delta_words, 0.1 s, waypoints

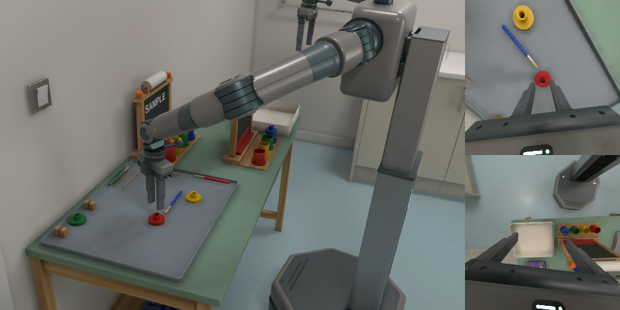R 350 481 2058, 0 100 1, -46 0 -89, 128. L -204 833 1257, 0 100 0, 69 0 -73, 40. Base. Camera 1671, 3 46 89, 100 -6 0

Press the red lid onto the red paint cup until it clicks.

R right 0 tipaway 0 L down 20 tipaway 0 B500501500
